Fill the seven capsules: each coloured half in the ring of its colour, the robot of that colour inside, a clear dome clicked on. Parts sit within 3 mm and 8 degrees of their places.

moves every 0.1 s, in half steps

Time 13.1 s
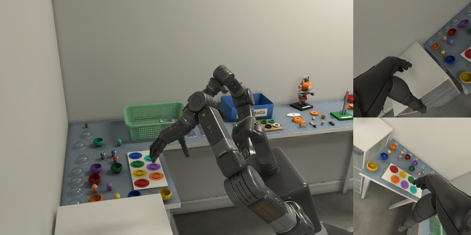C526 R523677611500600500401500488096t515488623i521606624m504606625r487607622l472604602e582675668 L494669521500600500599500512096t515512623i521394624m504394625r487393622l472396602e549660462

R503498497 L503498497
R504494498 L504492498
R507484498e510484500 L507482498e492498504
R508470499500500503500e520466501 L510468500500500503500e488490505
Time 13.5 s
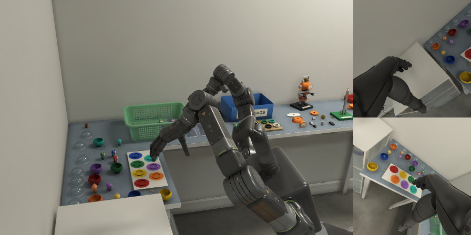C526 R524675611500600500401500488096t515488623i521606624m504606625r487607622l472604602e582674667 L494667521500600500599500512096t515512623i521394624m504394625r487393622l472396602e549660463

R510456498e528448500 L511456499e489478507
R508450499e527440499 L508450499e495470509
R506442499e527432496 L504442498e498464514
R501442498e525430495 L501442498500500500500e500462516
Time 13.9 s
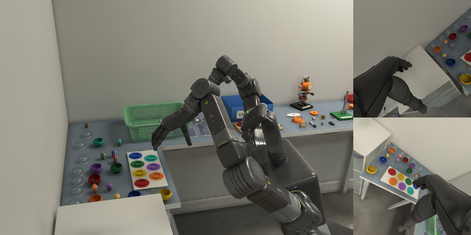C526 R525665612499600500401499488096t515488623i521606624m504606625r487607622l472604602e588662667 L496656521499600500599501512096t515512623i521394624m504394625r487393622l472396602e548654465

R501448498e523434498 L501448498e504462511
R501450498e521438499 L501452498e505462509
R501450498e521438499 L503452497e508460509
R501452498500500503500e520440498 L503454497e508460506
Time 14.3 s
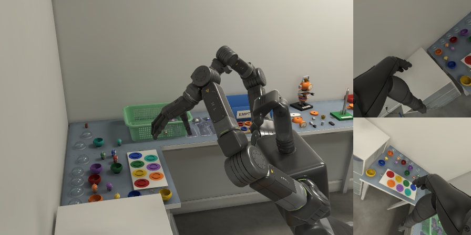C526 R525655612499600500401499488096t515488623i521606624m504606625r487607622l472604602e593649666 L496646521499600500599501512096t515512623i521394624m504394625r487393622l472396602e549646467

R503456497e518442500 L503456497e506462508
R503454497e517440498 L501454498e507462511
R500450497e517436496 L501450498e508460512
R500452497e515440497 L501454498e508460509
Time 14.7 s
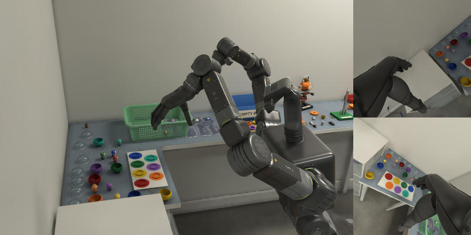C526 R525646612498600500401498488096t515488623i521606624m504606625r487607622l472604602e596637666 L496637521499600500599501512096t515512623i521394624m504394625r487393622l472396602e551638469

R501454498e514440496 L500456497e508460509
R501456498500500500500e513442497 L500456497e508462509
R501454498e511442496 L500456497e507462511
R500456497e511444496 L501456498e505464509
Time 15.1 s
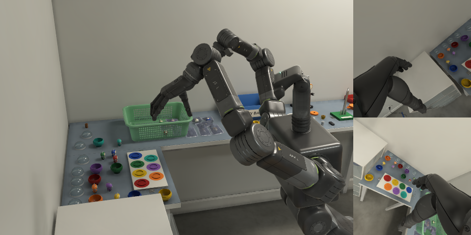C526 R525637612499600500401499488096t515488623i521606624m504606625r487607622l472604602e599625665 L495629521499600500599501512096t515512623i521394624m504394625r487393622l472396602e552630471

R500456497500500500500e509444495 L500458497e504464511
R500454497e509444495 L500456497e504464514
R500456497e509446495 L498458496e503466513
R500458497501500498500e507446495 L498458499e501468514
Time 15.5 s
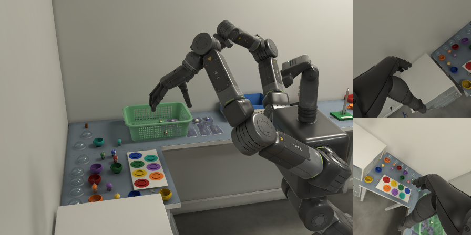C526 R524629612499600500401499488096t515488623i521606624m504606625r487607622l472604602e601614664 L495621521499600500599501512096t515512623i521394624m504394625r487393622l472396602e553623473

R500460497e507446498 L498462499501500498500e500470513
R498466496e507450501 L498468499e498474509
R497476497e506462502 L498480496e494486508
Re503480500 L498490496e492500509
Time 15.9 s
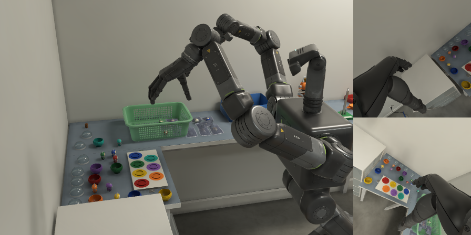C526 R524624611500600500401500488096t515488623i521606624m504606625r487607622l472604602e602604664 L494615521500600500599500512096t515512623i521394624m504394625r487393622l472396602e553618475

hold
hold
R501494498500500500500
L504496498
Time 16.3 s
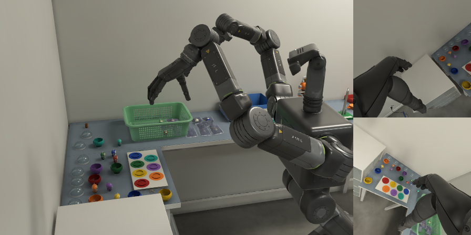C526 R523624611500600500401500488096t515488623i521606624m504606625r487607622l472604602e602603663 L494616521500600500599500512096t515512623i521394624m504394625r487393622l472396602e552619475

L504496498500500500500
B501499501
R503498497 B503493507
B507483516
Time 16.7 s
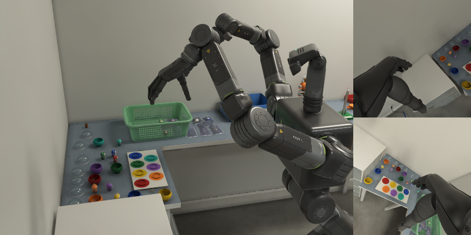C526 R522623611500600500401500487096t515488623i521606624m504606625r487607622l472604602e601603664 L494615520500600500599500513096t515512623i521394624m504394625r487393622l472396602e552619476

B512472526
B517462534
B521455541
B524448547
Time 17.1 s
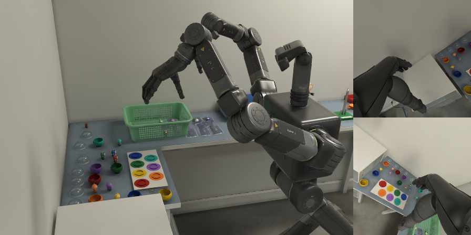C526 R507623616500600500403500477096t515488623i521606624m504606625r487607622l472604602e583604675 L488615523500600500597500523096t515512623i521394624m504394625r487393622l472396602e550619483

L497500497 B526443553
B527441555
B529441556
B529441556
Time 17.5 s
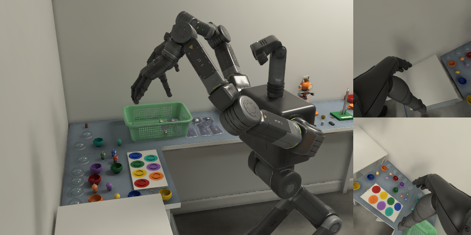C526 R482623619500600500408500462096t515488623i521606624m504606625r487607622l472604602e549603689 L478615525500600500592500538096t515512623i521394624m504394625r487393622l472396602e546619494

B527443554
B524448549
B521454543
B518461536
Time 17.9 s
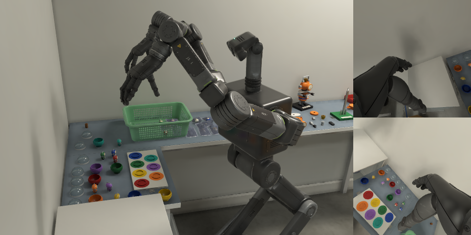C526 R463624619500600500413500451096t515488623i521606624m504606625r487607622l472604602e516603696 L470615524500600500587500549096t515512623i521394624m504394625r487393622l472396602e542619503

B513470528
B509480519
B504490509
hold
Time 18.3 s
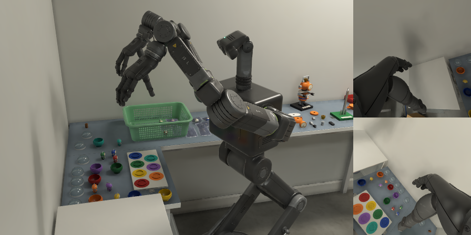C526 R453624617500600500416500446096t515488623i521606624m504606625r487607622l472604602e502603698 L466616523500600500584500554096t515512623i521394624m504394625r487393622l472396602e539619507

hold
hold
hold
hold
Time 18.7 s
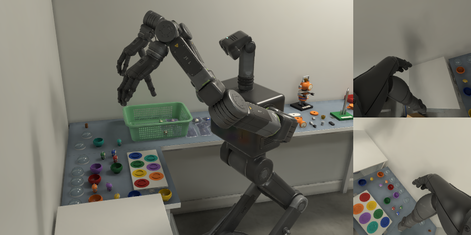C526 R454623617500600500416500446096t515488623i521606624m504606625r487607622l472604602e502603699 L467615523500600500584500554096t515512623i521394624m504394625r487393622l472396602e539619508

hold
R504496498i501500500r500495501 L503498497
Rm501500500r500472499l501485506
Ri502500500m502500500r501440477l505454502
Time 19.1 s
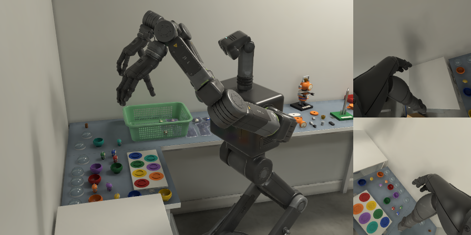C526 R454623618500600500416500446096t515488623i522605624m504606625r487589622l472596606e502603699 L467615523500600500584500554096t515512623i521394624m504394625r487393622l472396602e539619508

Rr502441452l507437478 L504498498
Rr505465447l506452454
Rr503492467l505480457
Rr500499491l501498477
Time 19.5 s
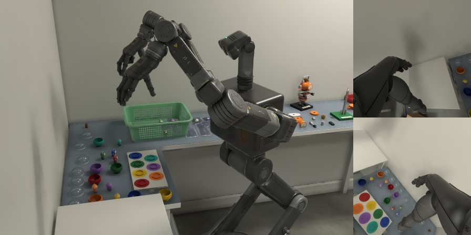C526 R454623618500600500416500446096t515488623i523606624m506606625r490540569l479538567e502603699 L467615523500600500584500554096t515512623i521394624m504394625r487393622l472396602e539619508

Rr500500498l501500496
Rr499500498l500501497
R500498500r500500498l500500499
R494500508497504500500r500500498
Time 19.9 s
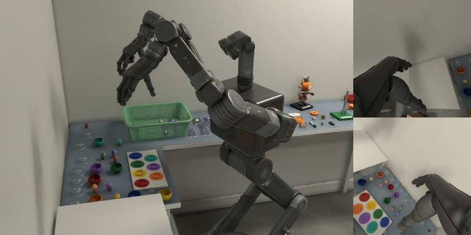C526 R454623618500600500416500446096t515488623i523606624m506606625r490540567l479538560e502603699 L467615523500600500584500554096t515512623i521394624m504394625r487393622l472396602e539619508

R487502515496506499500l500500499
R481502526493510499500l500501499e504514517
R475504534491512498500e506518521
R470506540488516498500e508524525
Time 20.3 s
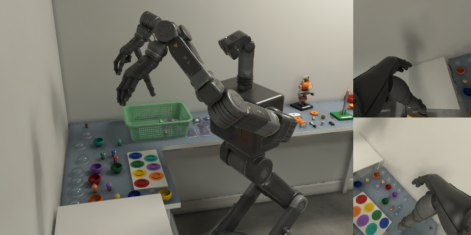C526 R450624622501600496413499451096t515488623i523606624m506606625r490540566l479539560e503606702 L467615523500600500584500554096t515512623i521394624m504394625r487393622l472396602e539619508

R463512545488516498500e503532528
R458518551486518498500e503536531
R454524555484520497500e502542533
R452532561484522494500e500550534
